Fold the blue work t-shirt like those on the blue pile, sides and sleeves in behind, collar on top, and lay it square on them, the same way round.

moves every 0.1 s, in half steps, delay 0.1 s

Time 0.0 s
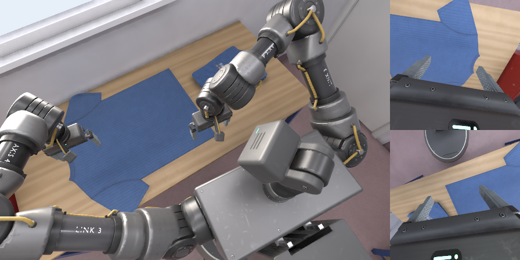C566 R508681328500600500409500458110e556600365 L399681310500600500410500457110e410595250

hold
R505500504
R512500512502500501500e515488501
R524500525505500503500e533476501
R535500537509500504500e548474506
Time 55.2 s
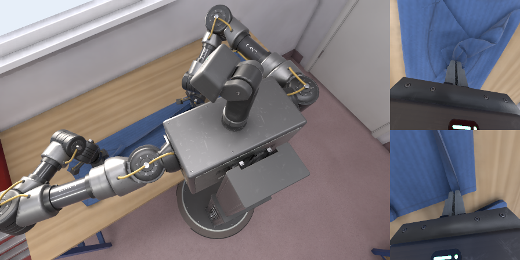C566 R491753396483594529451467581003e520652423 L392747318495600509448490585002e372662260

R504508497 L505518494
R503506499501500503500 L502512496
hold
hold
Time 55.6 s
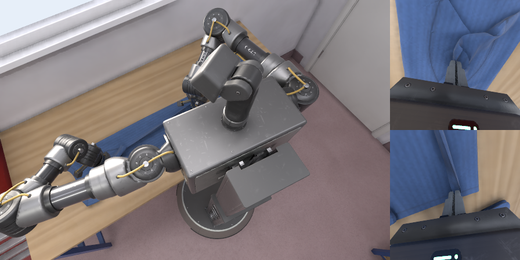C566 R491755396482594530452465580003e518654422 L393752317495600509448490585002e372662259

R500500500
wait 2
R500500500500500500514 L502500501502502501514
R500500500498500499507 L502502501500502500507
R501500498 L501504498
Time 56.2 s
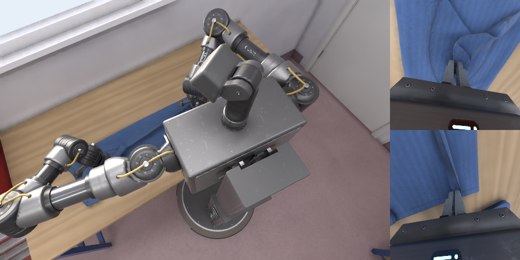C566 R491755396482594529452465580007e518654422 L393752317495599509449490585017e372662259

R503498499499502497507 L500504500
R503498499499502497500 L499504502498500499503
R500496500496500498513 L499502502498500499517
R501494498495500497500 L499502502496500498500
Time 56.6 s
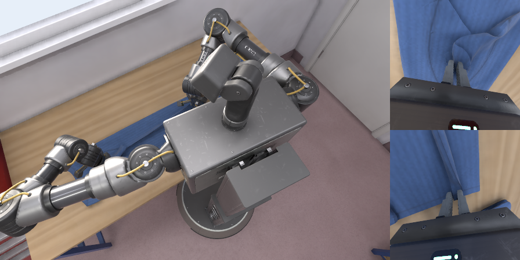C566 R491755395483594528452467581022e519654422 L393753317495600508449491586016e372662261

R503490499493500497505 L501498503496500498515
R504486495492500494500 L501486503495500497500
R504480491488500492506 L501474503493500497505
R506474487485500490500 L501462503491500496500
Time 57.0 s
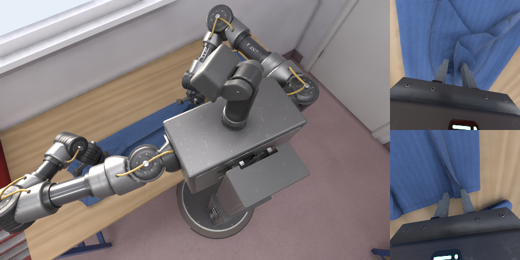C566 R492753395486596524451472583033e521652424 L393751317497600505449494586036e371661262

R507472486482500491500 L503456504492500494500
R511474487486500491500 L506456514
R511476487488500492503 L511460523e491488533
R509476486490500493500 L517464539
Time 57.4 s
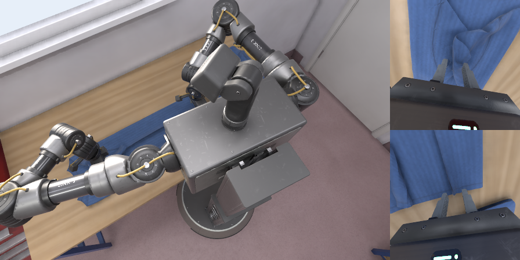C566 R493747392492599514449484585036e525648426 L394743319500600501449499586036e370659265

R509478486489500495500 L525466554498500499503
R509478486491500496500 L532466571
R509480486491500496500 L537468580e490446617
R509482486492500494500 L541472584
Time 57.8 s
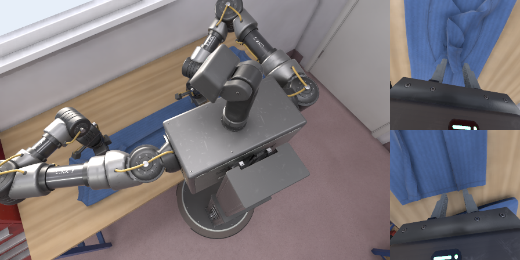C566 R495742389496600507449492586036e528644428 L400736332500600500449500586039e367651285

R509484486490500493503 L543476585
R508486488491500496500 L546482584
R507488490491500496500 L547488583
R506490492 L546492580
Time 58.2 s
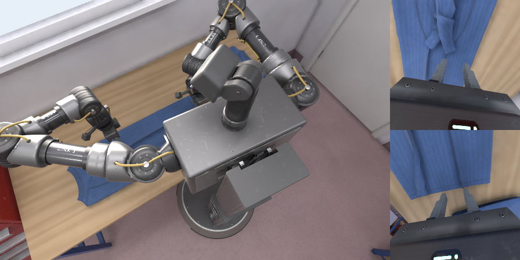C566 R497740387499600501449499586039e530643428 L408732348500600500449500586039e368643308

R505490494 L545496577e527478600
R505492494 L544500575
R505492494 L545500573
R505492494 L547500572
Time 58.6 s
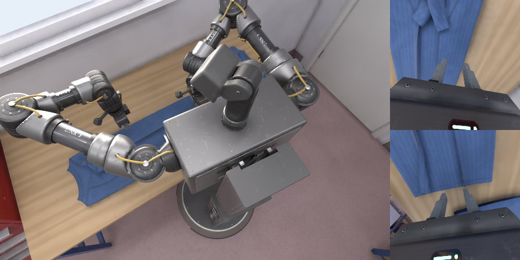C566 R498738385500600500449500586039e530641428 L417732363500600500449500586039e374640327

R505492494 L548498575
R506494492 L550500575
R505494494 L553500575
R503494493 L555500575e555496580
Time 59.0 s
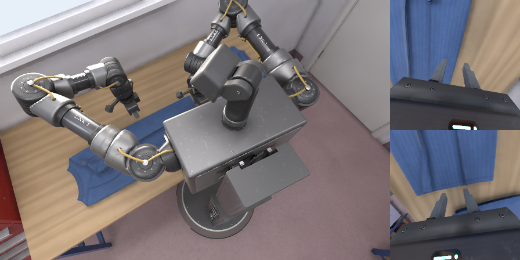C566 R499737384500600500449500586039e530640428 L427732377500600500449500586039e382640343

R503494493 L555500575e555494574
R505494494 L555500575e557496570
R504494495 L555502575
R504494495 L558502577
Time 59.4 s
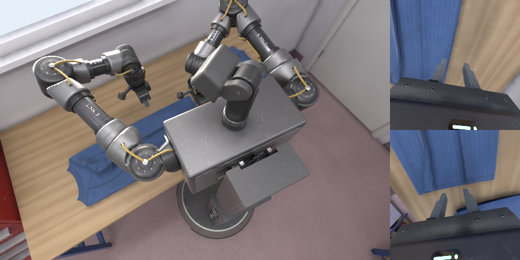C566 R499736383500600500449500586039e530639428 L437732392500600500449500586039e394639357

R503496495 L558502577
R503496495 L562502579
R504496495 L560502578
L563502577
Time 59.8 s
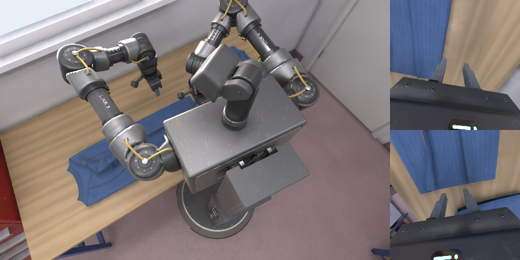C566 R500735382500600500449500586039e530639427 L449732407500600500449500586039e407641369

R504498497 L562504574e582502551
R502498496 L559504571
L554502564
R501498498 L548502557
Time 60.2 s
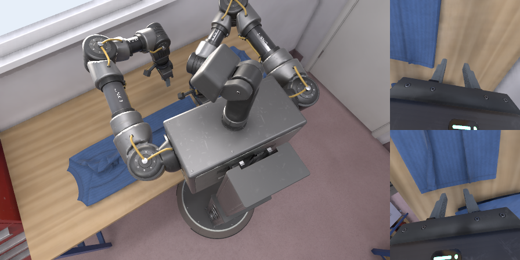C566 R500734382500600500449500586039e530638427 L460733421500600500449500586039e423642378

L543504550
R501500498 L534504539
R501500498 L529502532
L520500523
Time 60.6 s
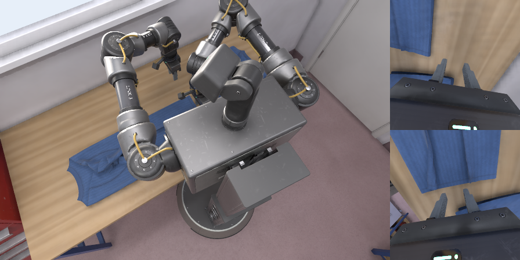C566 R501734381500600500449500586039e529638427 L468734430500600500449500586039e434644383

L514500516
hold
hold
L500500500
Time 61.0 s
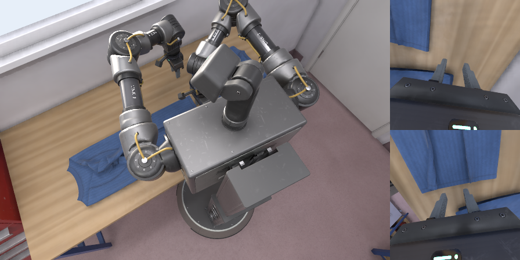C566 R501734381500600500449500586039e529638427 L470734432500600500449500586039e437644384

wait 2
B496500500
B484500500
B468500500
B455500500
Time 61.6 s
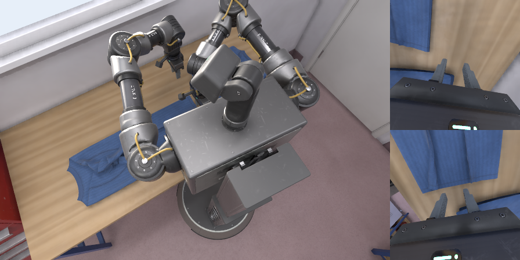C566 R501735380500600500449501586039e531638425 L470735430500600500449500586039e438644381

B450500500
B451500500
B462500500
B476500500
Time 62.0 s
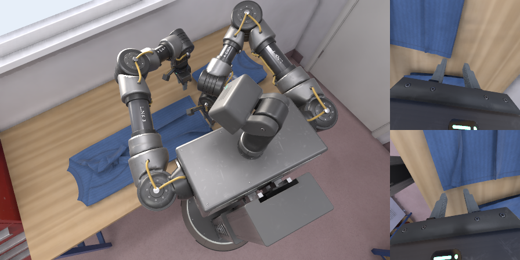C566 R511734360500600501449499586039e539638407 L480733410500600501449499586039e446644363

hold
hold
hold
hold
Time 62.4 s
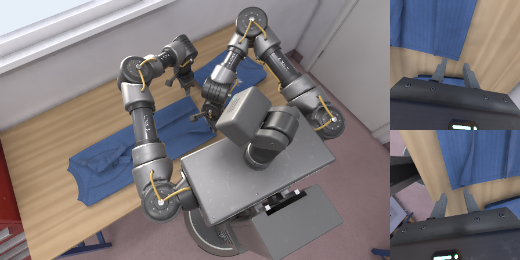C566 R513734355500600500449500586039e542638401 L482734406500600500449500586039e449644358

hold
hold
hold
hold
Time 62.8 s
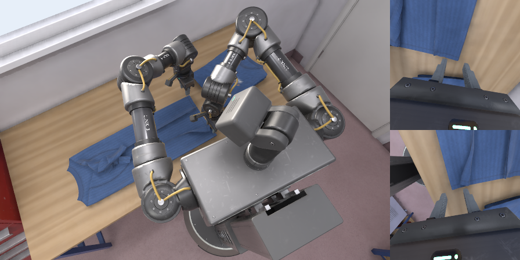C566 R513734355500600500449500586039e542638401 L482734406500600501449500586039e449644358

R502504501 L502504501
R502508501 L504508500
R504518502 L506518501
R505526504500500500497 L506526505
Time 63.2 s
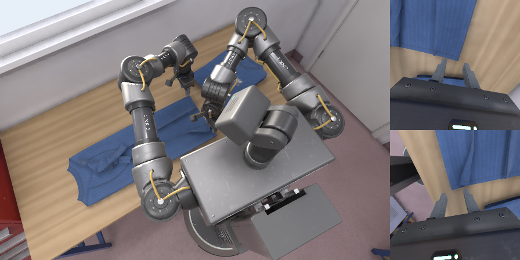C566 R513735356500600500449500586039e542640402 L482735406500600500449500586039e449645358

R505532507 L508534506
R505536507 L510536507500500500497
R506538505 L511538505
R505538503 L509538504
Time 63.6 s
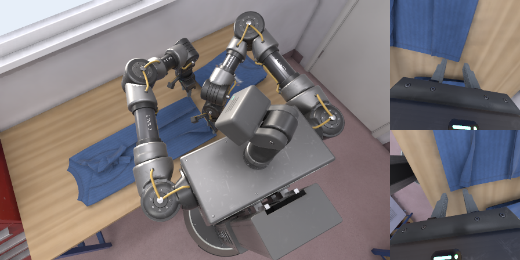C566 R514742357500600500449500586036e542646403 L484741407500600500449500586036e452651360

R503536504 L505540503500498500500
R501536503 L504538502
R502538501 L502538501
R504538502 L502538501
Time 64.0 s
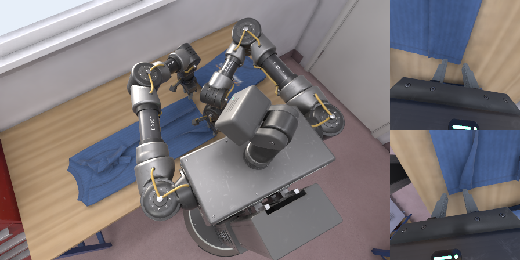C566 R515749357500600500449500586036e542653404 L485749408500600500448500586036e454656360

R502534501 L502536501
R502530501 L502532501
R501524498 L500524500
R500516500 L501518498
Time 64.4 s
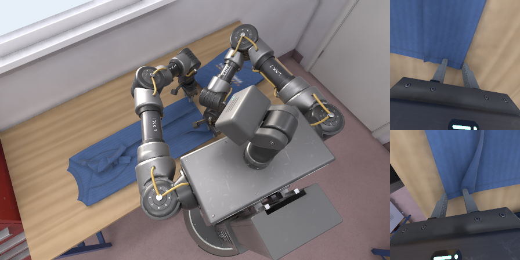C566 R515756358500600500449500586036e541659404 L485756408500600500448500586036e455661361

R500508500500500500497 L500508500500500500497
R500502500500500500496 L500502500500500500509
R500500500500500500508
hold
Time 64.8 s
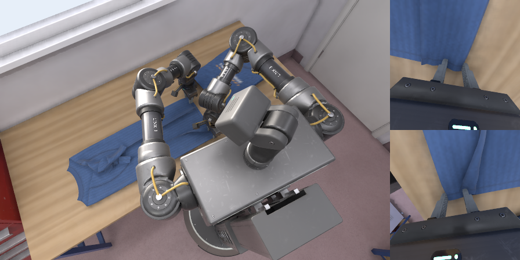C566 R515757358500600500449500586032e541660404 L485757408500600500448500586034e456662361

hold
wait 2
L500502500
R500502500 L500506500
R500504500 L500508500
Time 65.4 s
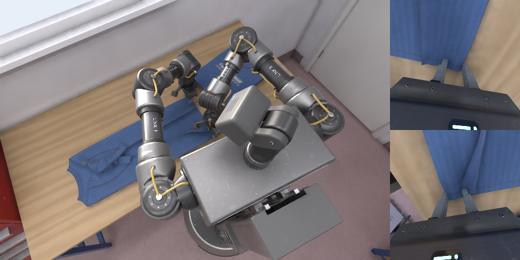C566 R515757358500600500449500586034e541660404 L485758408500600500448500586035e456662361

L501508498
L501510498
R500502500
R500504500
hold
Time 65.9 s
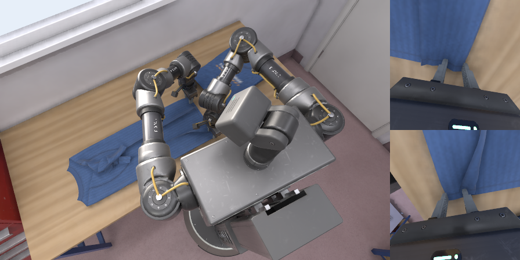C566 R515758358500600500449500586034e541660404 L485758408500600500448500585035e456663361

hold
R500504500
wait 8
R500502500498500499497 L501508498499500502497
R499504502
R498504504498500499492 L502508496500502500493
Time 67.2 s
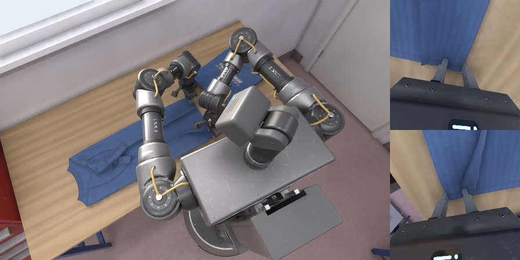C566 R515758358500600500449500586034e541660404 L485758408500600500448500585034e456663361

R498504504500500500504
R498504504500500500497 L501508498500500500497
L502508496
R498504504498500499494 L502510496499500502496
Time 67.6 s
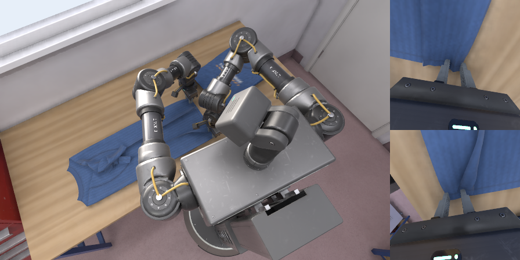C566 R515758358500600501449499586026e542660404 L486758407500600500448500586025e456663361

R497504505 L502508496
R497504505498500499490 L502508496500500500496
R497504505 L502510496
R498504504500500500497 L502510496500500500496
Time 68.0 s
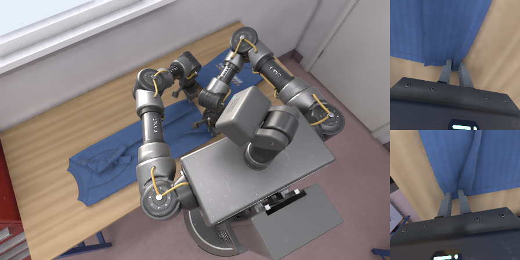C566 R514758359500600500449500586017e542660404 L486758407500600500448500586018e456662361

R498504504 L503508495
R498504504500500500497 L502508496500500500496
R498504504 L502510496
R498504504498500499497 L502508496500500500497
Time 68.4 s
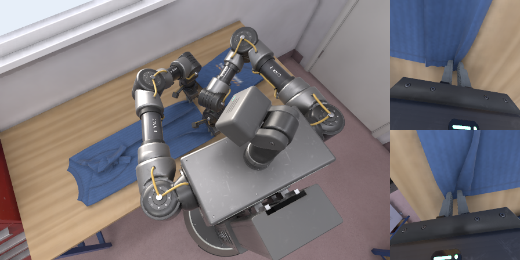C566 R514758359500600501449499586011e542660404 L486758406500600500448500586012e455662361

R498504504 L503508495
R498504504498500499495 L503510495498500499495
R497504505500500500500 L503508495498500499495
hold
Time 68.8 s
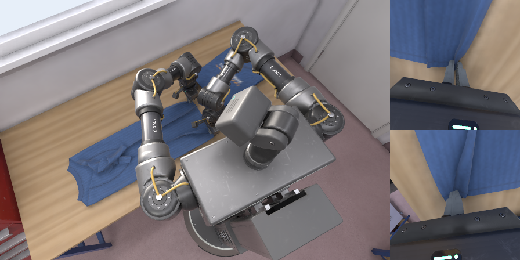C566 R514758360500600500448500586000e543660405 L487758406500600500448500586006e455662361

hold
hold
L501510498
hold
R499506502
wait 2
R499496502
R499492502500500500512
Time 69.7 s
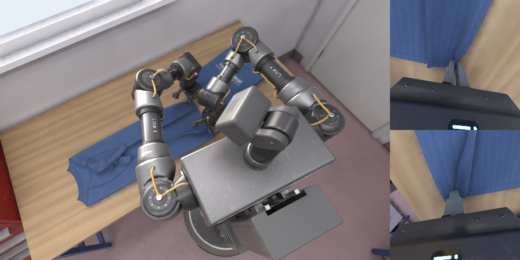C566 R514758360500600500448500586000e543660405 L487758406500600500448500586006e455662361

R500488500502500501500
R504486497503500504523 L502508496
R506486492505500504500
R508490488505500504506
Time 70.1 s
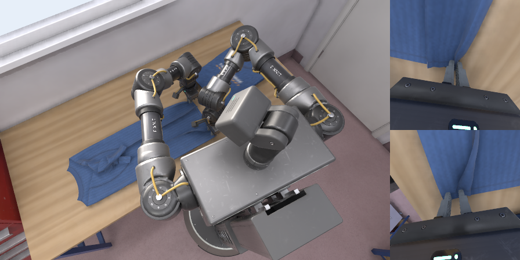C566 R514756359499600501448499586025e542658404 L487758406500600500448500586006e455662361

R510494485505500503500
R508500484505500503500
R507506486505500503500
R506512492
